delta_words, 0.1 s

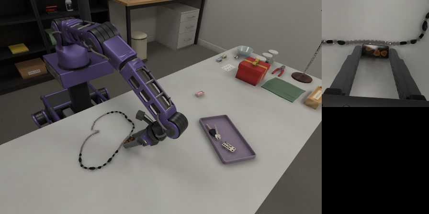R -81 606 513, -62 72 32, 46 0 89, 48. Camera 1370, 4 64 77, 100 -6 0

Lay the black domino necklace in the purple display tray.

R left 1 down 3 tipaway 0 close 7
